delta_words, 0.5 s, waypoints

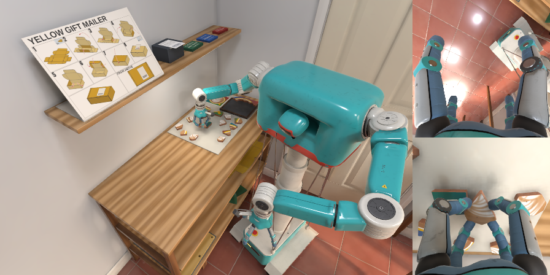R -74 919 1171, 0 100 1, -98 0 -22, 38, tips 0 -27 123, 23 0 123, 0 24 123, -23 0 122. L 158 845 421, 0 100 0, -64 0 77, 126, tips 0 73 123, 73 0 123, 0 -73 123, -73 0 123. Base. Camera 1797, -3 66 75, 100 5 0

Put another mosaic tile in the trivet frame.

R right 132 up 8 away 139 tipaway 4 cw 23 tipleft 2 close 14t500511496i483500493m500484493r514500494 L right 0 tipaway 0 B500500500
